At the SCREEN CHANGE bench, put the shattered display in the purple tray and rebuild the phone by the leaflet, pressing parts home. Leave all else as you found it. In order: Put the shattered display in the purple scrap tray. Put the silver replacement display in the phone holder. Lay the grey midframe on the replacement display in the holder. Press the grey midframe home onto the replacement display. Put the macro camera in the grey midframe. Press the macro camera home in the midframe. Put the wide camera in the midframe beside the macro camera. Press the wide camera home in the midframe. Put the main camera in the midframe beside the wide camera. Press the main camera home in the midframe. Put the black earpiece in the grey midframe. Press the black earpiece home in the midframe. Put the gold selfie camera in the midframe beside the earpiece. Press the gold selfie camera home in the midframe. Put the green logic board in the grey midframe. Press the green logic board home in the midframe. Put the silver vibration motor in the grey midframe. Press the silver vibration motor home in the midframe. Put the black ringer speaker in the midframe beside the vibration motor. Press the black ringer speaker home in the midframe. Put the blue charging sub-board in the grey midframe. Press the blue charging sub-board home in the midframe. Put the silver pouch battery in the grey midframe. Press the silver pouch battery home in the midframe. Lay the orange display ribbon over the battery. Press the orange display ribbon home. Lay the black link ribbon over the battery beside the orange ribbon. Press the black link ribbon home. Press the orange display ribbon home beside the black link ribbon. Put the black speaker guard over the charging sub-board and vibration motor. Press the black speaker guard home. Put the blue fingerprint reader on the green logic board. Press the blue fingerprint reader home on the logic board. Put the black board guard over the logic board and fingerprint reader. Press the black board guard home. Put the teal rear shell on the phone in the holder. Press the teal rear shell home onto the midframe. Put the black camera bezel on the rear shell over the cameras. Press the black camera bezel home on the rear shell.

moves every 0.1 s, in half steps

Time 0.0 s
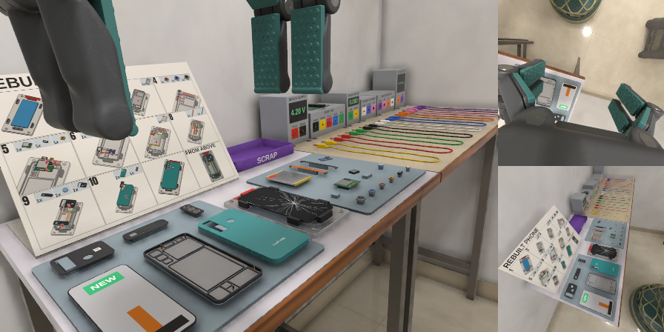C517 R494508298500600500432500427112e601427348

R500500500500500500475
R502504508
R503510520
R506520540
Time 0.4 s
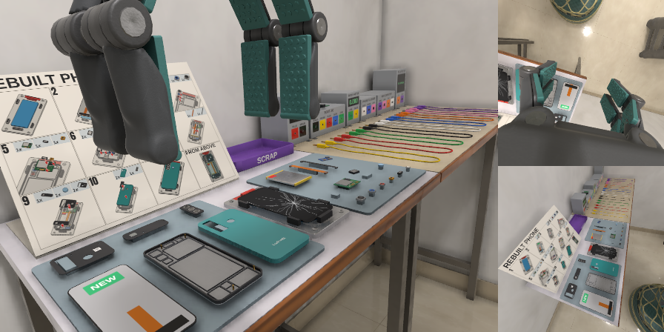C517 R495509301500600500432500427087e602427350

R511530565
R513536581e522518553
R516542591500502500500e522522559
R516544595e524522557
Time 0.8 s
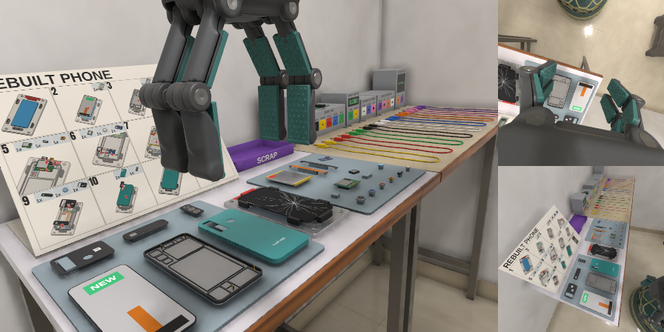C517 R498518319500600500431500427087e606431360

R516544595e524522555
R514544595e524524551
R516544595e524526549
R516544595e524526549
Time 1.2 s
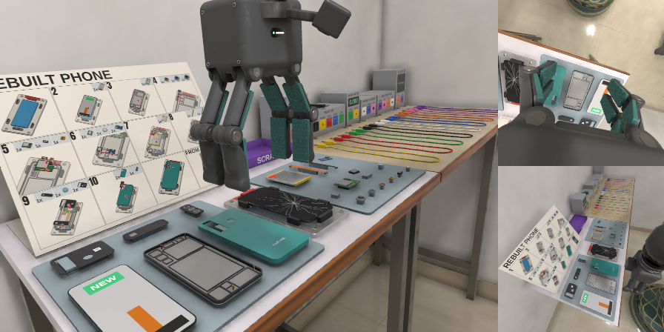C517 R501528341500600499431500427087e611436373

R514542595e522526547
R514544593502502500500e522528545
R514544593e522530543
R516544595e522530543
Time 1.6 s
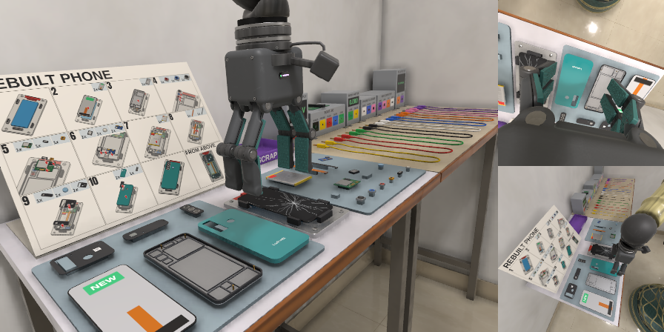C517 R504538362500600500431500428087e616443383

R516544595e520532543
R516544595e520532541
R514544593500502500500e518534539
R512540587e517530535
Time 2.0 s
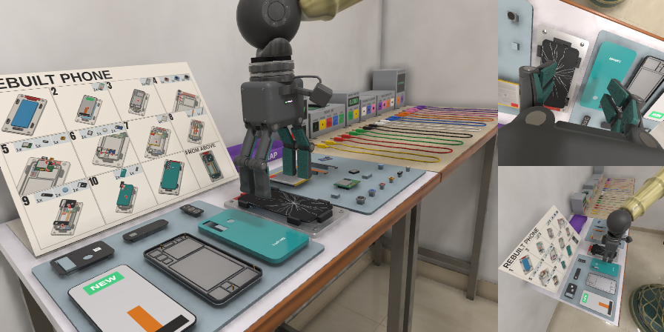C517 R507548383500600499430499428087e620451393

R513536577e513528531
R510528558e511522522
R506522540
R503514524
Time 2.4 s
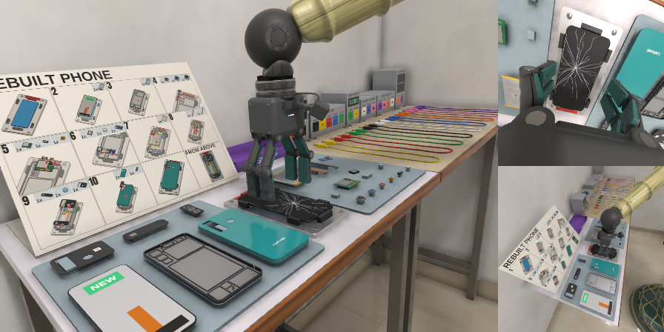C517 R509555395500600499430500428087e623456399

R501508514
R502504506
R500504500
hold
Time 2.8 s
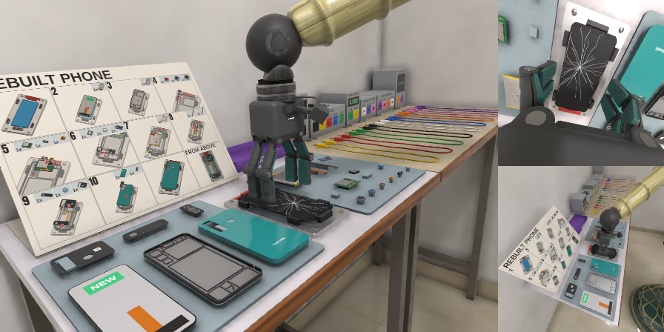C517 R509556396500600500430500428087e623457399

hold
hold
R504506498
R504516498
R504520500
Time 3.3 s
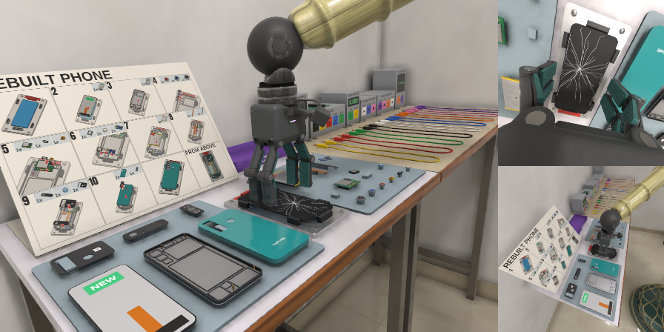C517 R510557396500600500430500428087e622457400

R502520500
R500516498
R500510498
R500506500
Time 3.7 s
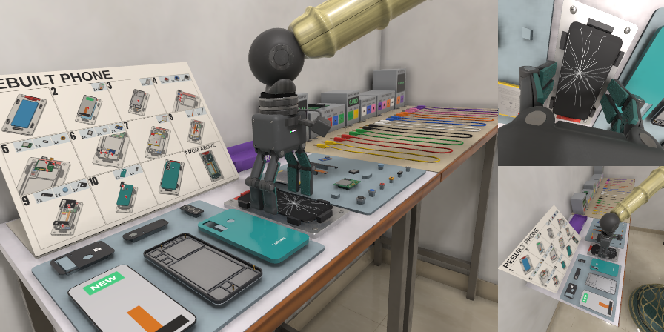C517 R510561396500600500430500428087e622458400

hold
hold
R498500500502500500483
hold
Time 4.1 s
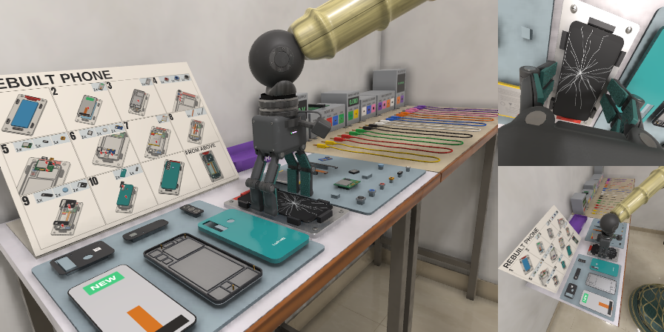C517 R510561396500600500430500428086e621458400

R500500498
Re502506506
hold
R500500500498500500495
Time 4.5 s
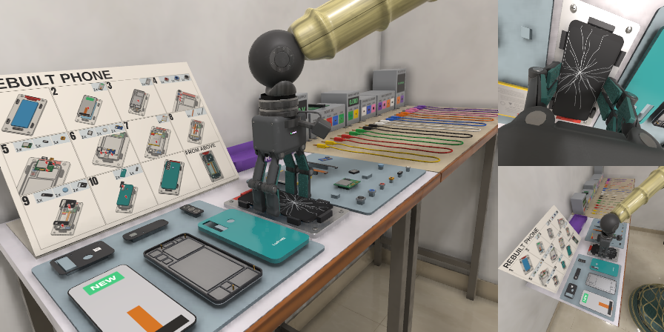C517 R510561396500600501430500428074e622458400

hold
hold
R500488500
R500474502
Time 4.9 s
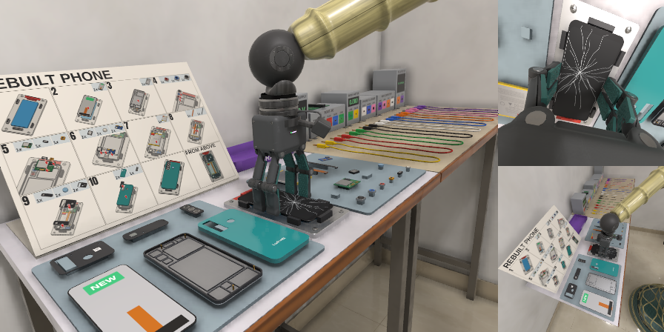C517 R510561396500600500430500428074e622458401

R505458514502496500500
R511454530502488500500
R514466547500468500500e529520521
R516486559500448500500e531538535
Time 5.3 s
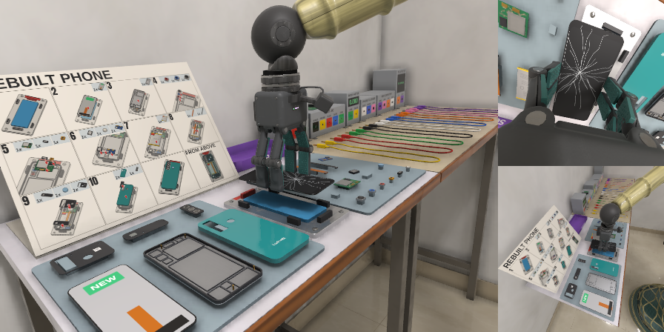C517 R512552402500600500440500420074e627459402

R521498573500438498500e532546539
R525500581500436498500
R525500585500436500500
R523500585500436500500
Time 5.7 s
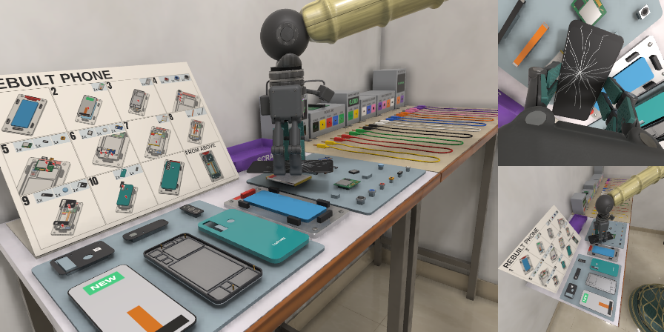C517 R517552420500600500484500401074e634469410

R517498583502436500500e521542529
R511500583502438500500e511542526
R503500584500440500500e497538520
R492500586500446500500e483534515
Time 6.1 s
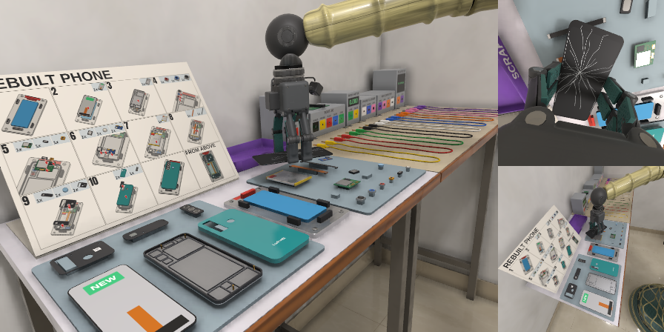C517 R519552439500600499531499405074e636478416

R480500587502460500500e467530513
R468498591502472500500e450530510
R456500590502480500500
R446500588502482500500
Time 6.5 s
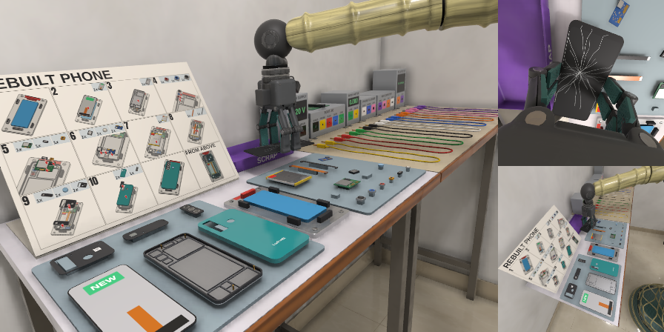C517 R513552459501600499553498415074e625485418

R443500582504482500500
R443500578504482502500e410538494
R449502568502482502500e416542491
R460508554502484500500e424538489
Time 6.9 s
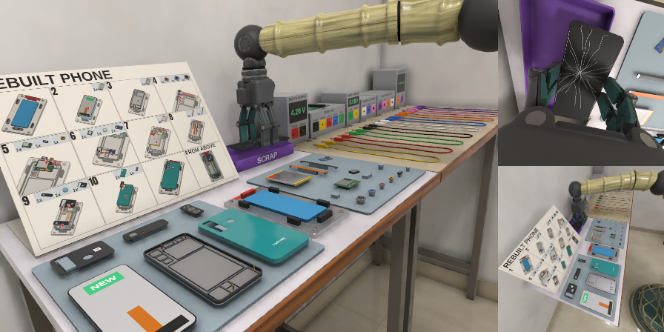C517 R502552476501600499565499424074e605493416

R470510539
R479512523
R490510510502500502500
R496508502
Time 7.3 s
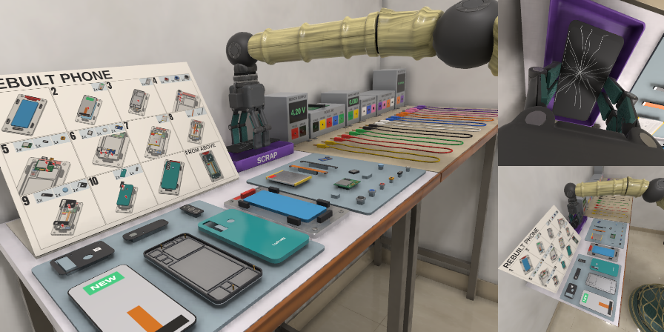C517 R497555483501600500568499426074e596499415

R498504498
hold
R498500498
R500500498
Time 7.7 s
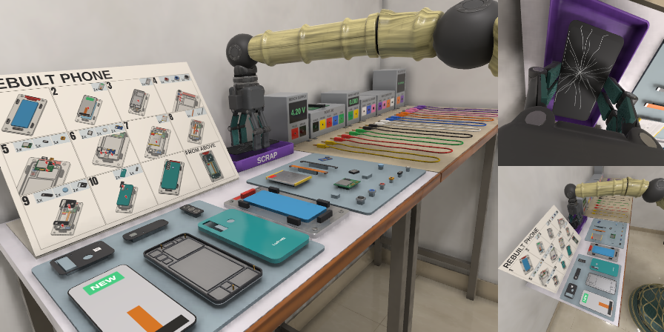C517 R497556483500600500568500426074e596499415

hold
hold
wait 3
R498498498
hold
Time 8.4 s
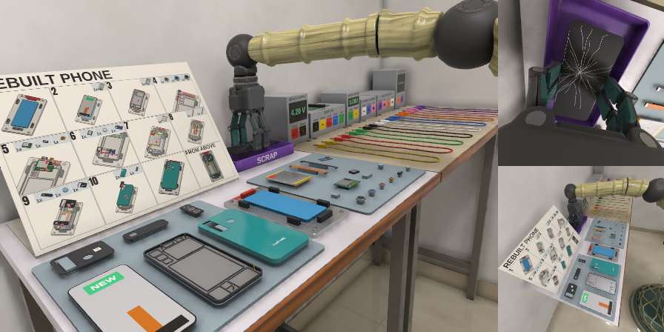C517 R497556483500600500568500426074e596499415

R500498498
hold
hold
R498508498498498504500
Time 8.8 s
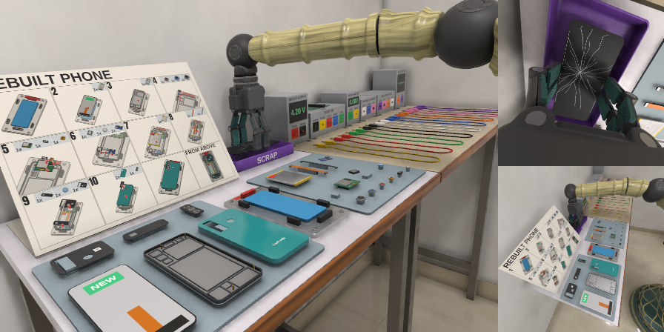C517 R497556483500600500568500426074e596499415

R496518498494498506500
R498524500
R500526500498500502500
R500518498
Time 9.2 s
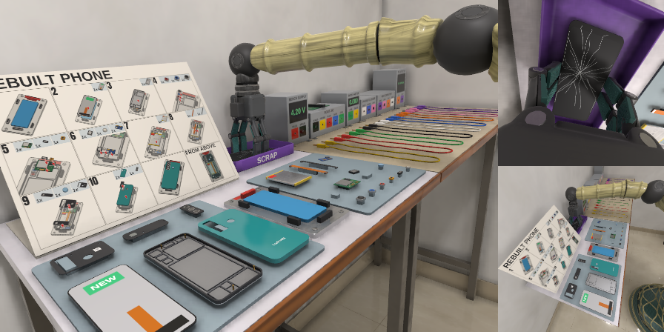C517 R497562482497600497568499427074e597501416

R500508498
R500504498
R500504498
hold
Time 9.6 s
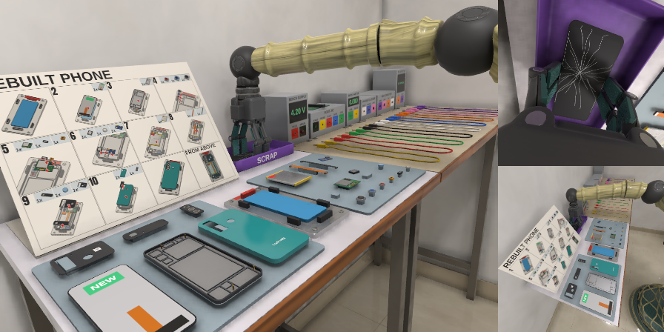C517 R497563482497600497568500427074e598502417

R500498500500500500510
R500498500500500500509
hold
hold
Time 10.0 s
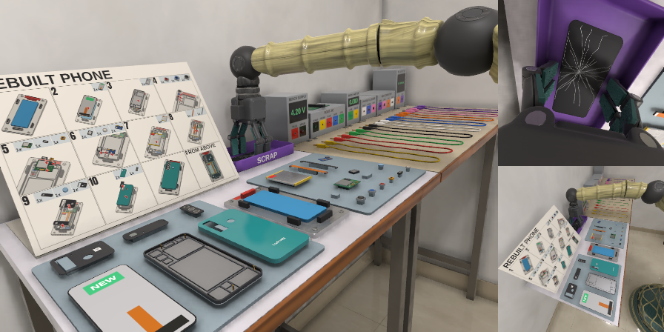C517 R497563482497600497568500427083e598502417

hold
hold
R498486498
R500470496
R511452482502502500500
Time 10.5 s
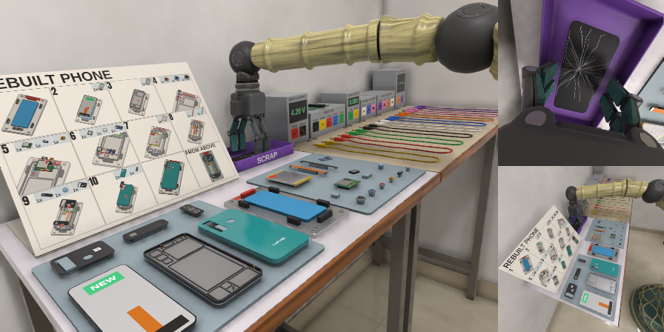C517 R497559482497600497568500427083e598501416

R523444465502506500500e548460506
R540460442502512498500e580454509
R553486422500518498504e598452510
R560498412500522498500e600456508
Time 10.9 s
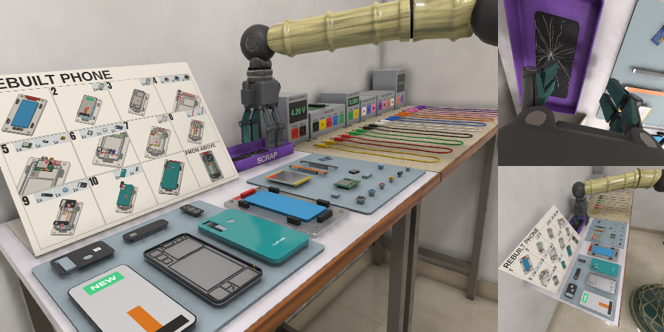C517 R506552468498600499560501420087e614490418

R560500406500522496500e592460502
R550500402500520496500e576464497
R538500401500518496500e560472494
R522500397498522496500
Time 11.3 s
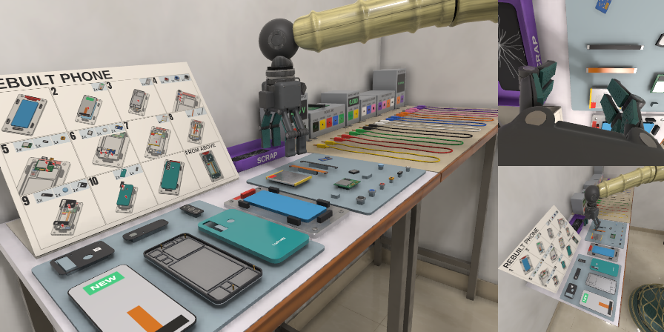C517 R517553447500600501547501412087e632482418

R504502392498526498500
R482500395498532498500
R466500397498538498500e471468479
R452500402498536500500e457472478
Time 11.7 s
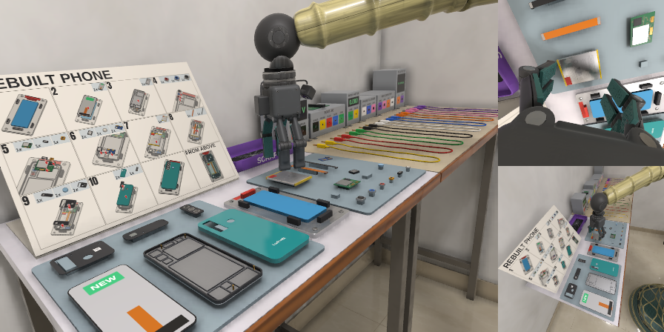C517 R514552427500600501526501403087e631474413

R448502406498532500500e447472476
R446500406498530500500e443472472
R444498406498530500500e441472470
R444500406500530500500e439472465
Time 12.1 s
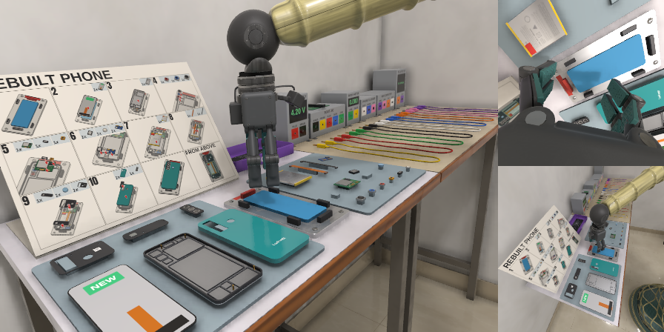C517 R501552403500600500499500400088e619468407

R446500406500528500500e437472463
R446500408500528500500e440474461
R448498410498530502500e440476457
R448500410498530502500e438476453
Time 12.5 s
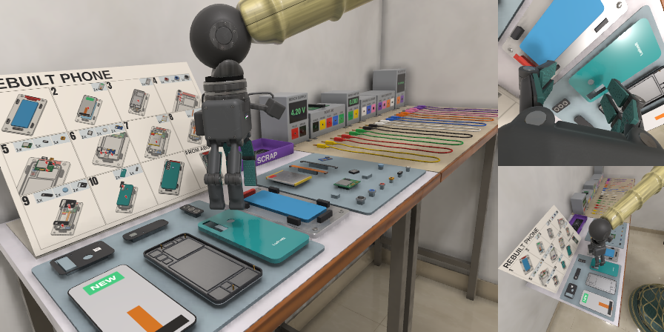C517 R489553383500600500476500403087e605462397

R446500410500528500500e436478451
R444500406500530500500e434480447
R446500406500530500500e436480443
R448498408500528502500e436482441
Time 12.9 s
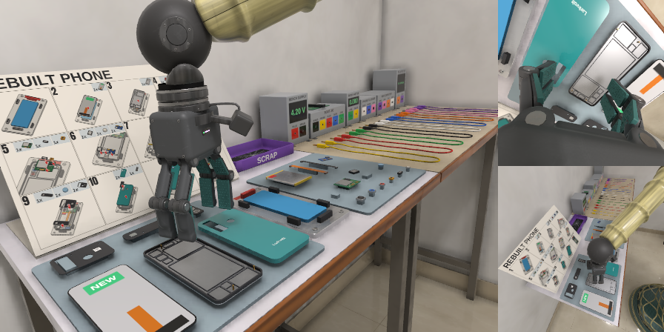C517 R477552362501600501455501411088e590457385

R448498410500528502500e438484439
R446500408498530500500e437488435
R448502410498530500500e439490435
R453508420500526502500e446496442
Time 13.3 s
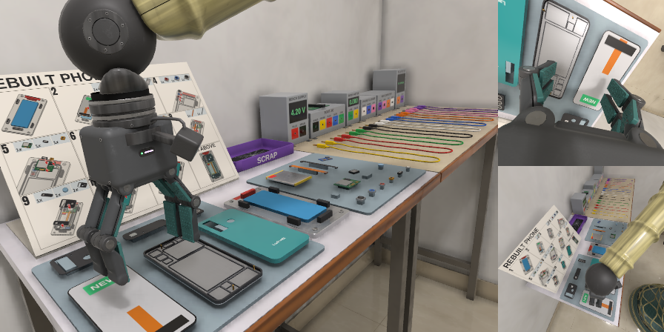C517 R465553342501600500436501423088e576454370

R465514436500522502500e456500452
R477522463e471506473
R491528484500504500500e482510493
R498524496
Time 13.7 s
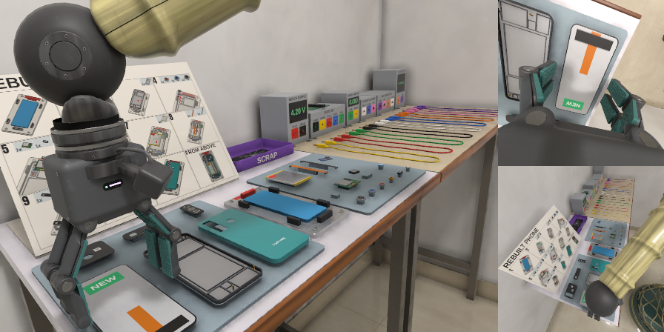C517 R461558335501600501430501429087e569455363

R500514498
R500506498
R500504500
hold
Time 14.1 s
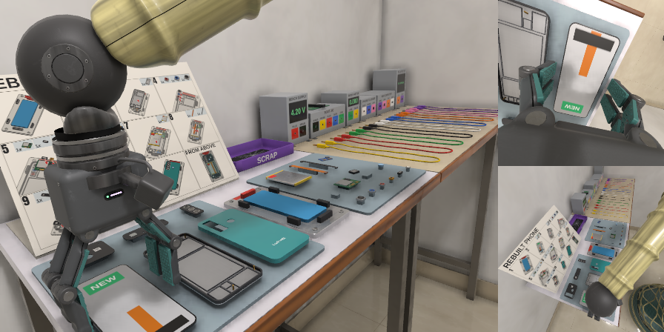C517 R461560335500600501430501429087e568455363

hold
hold
R502504500
R502508502
R500508502
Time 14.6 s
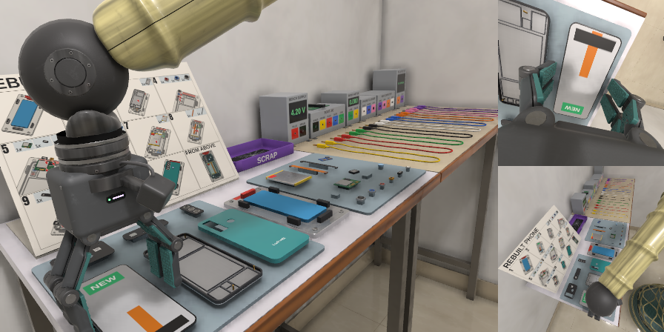C517 R461560335500600500430501429088e568456364

R500506500
R500504498
R500502500
R500502500
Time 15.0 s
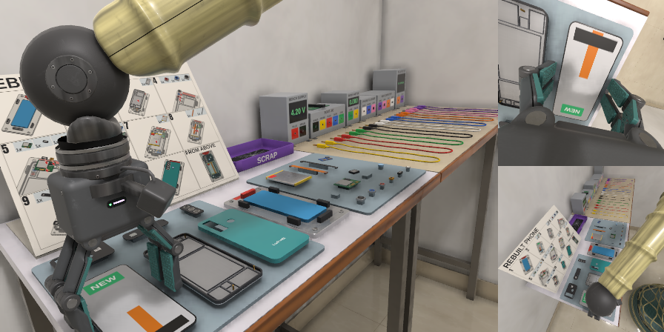C517 R461561335500600501430501429088e568456364

R500500500500500500483
hold
hold
hold
hold
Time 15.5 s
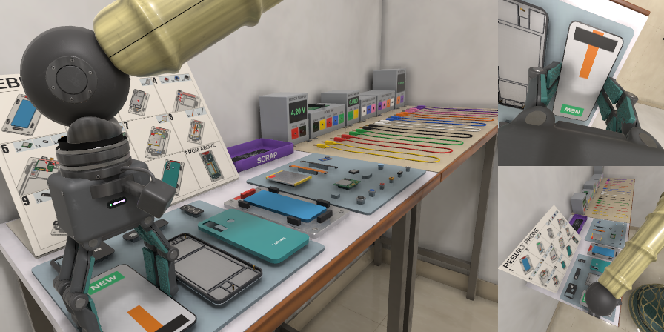C517 R461562335500600500430501429074e568456364

R500500500500500500495
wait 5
R502502500
hold
hold
hold
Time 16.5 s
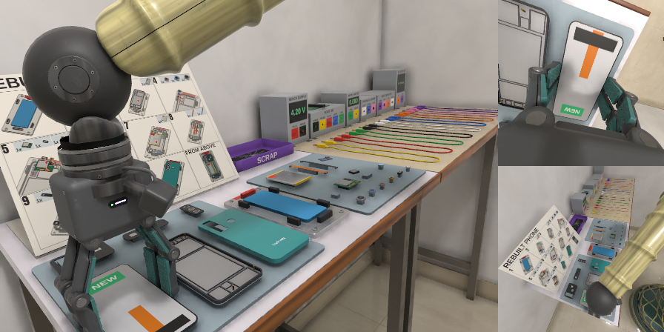C517 R462562335500600500430500429074e568456364

R498488500
R502474504
R519464523
R540464548e551482534
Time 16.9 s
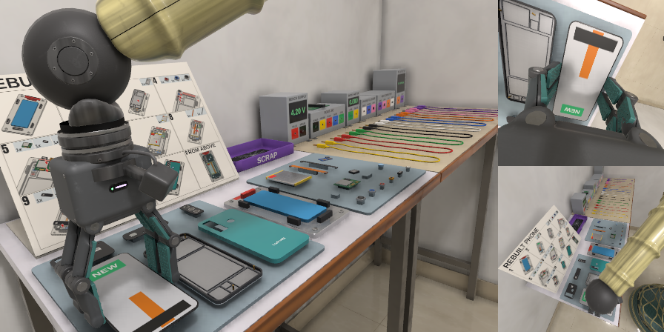C517 R462558336501600501430501429074e571454364

R557478568e564486551
R565492579e570490553
R567498581e570492551
R567498581e570494547
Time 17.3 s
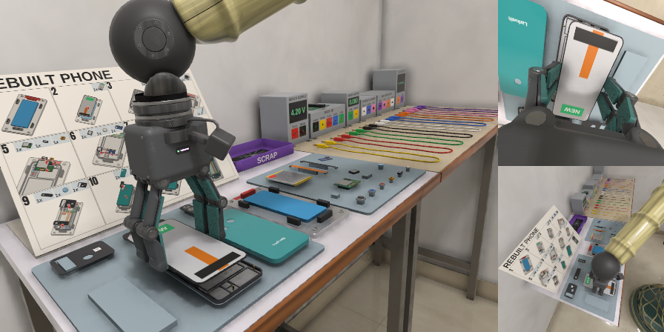C517 R476554354500600500430500429074e586451376

R567500583500500500500e570496545
R567500583e570500545
R567498583e570502543
R567500581e570504539
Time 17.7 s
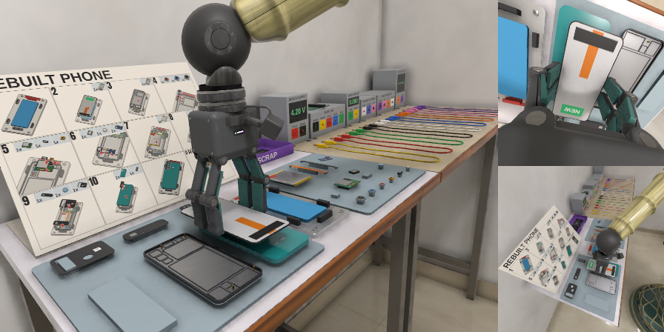C517 R491554372499600500430500429074e602451386

R567500581e571506537
R565498579e569508535
R559502570e561510529
R548508558e547512524
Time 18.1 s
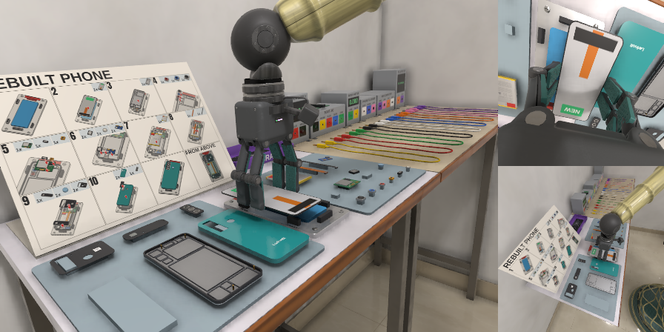C517 R505555390500600500430499429074e617453395

R532516541
R517520523
R506518508
R502514500
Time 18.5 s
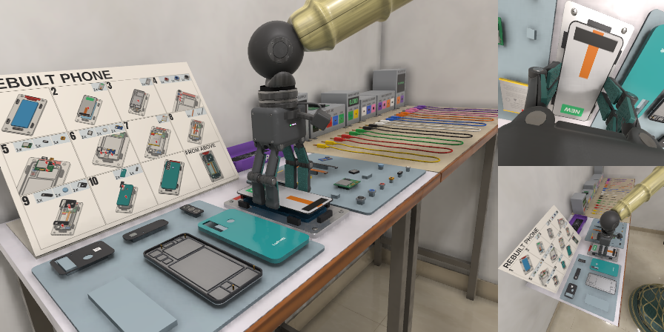C517 R510558396500600500430500429074e621455398

R500508498
hold
R500500500
R500500500
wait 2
R498504498
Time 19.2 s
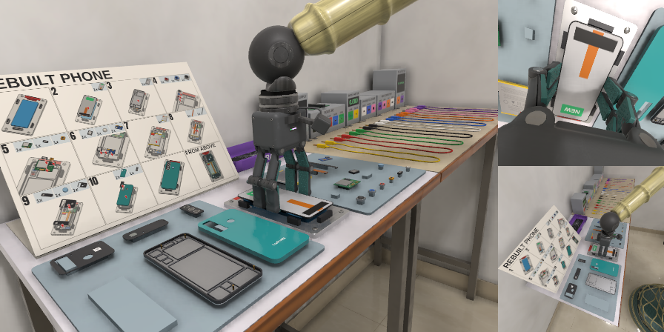C517 R510560396500600500430500429074e621455398

R498508498
R500508498
hold
R500502500
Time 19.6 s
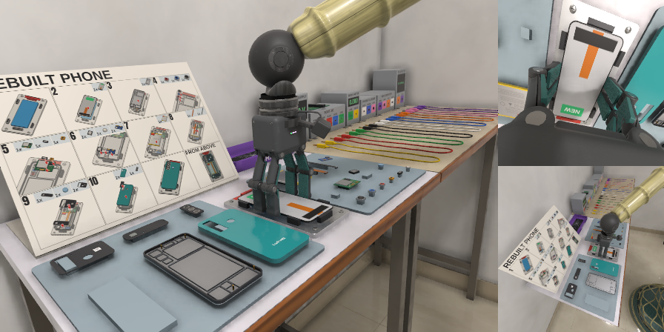C517 R510561396500600500430500429074e620455398

R500500500500500500510
R500500500500500500505
hold
hold
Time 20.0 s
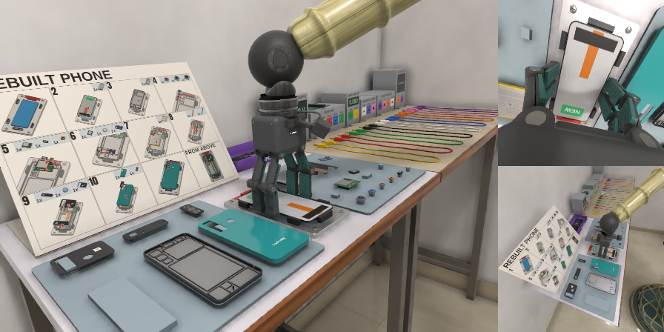C517 R510561396500600500430500429080e620456398

hold
hold
R498486500
R496474496
R481470473e490490488
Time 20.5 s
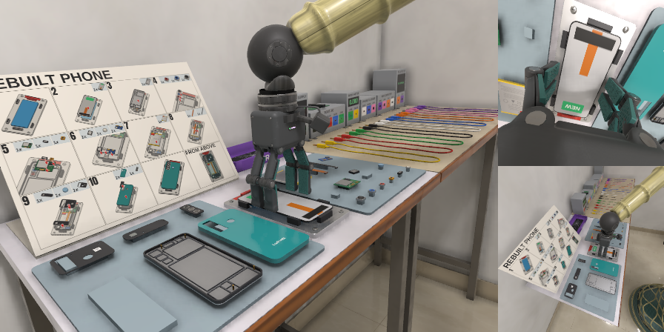C517 R510559396500600500430500429080e621454397

R462472448e469488479
R449484430e449484470
R441494420500500500507e435486467
R437500415e431490465
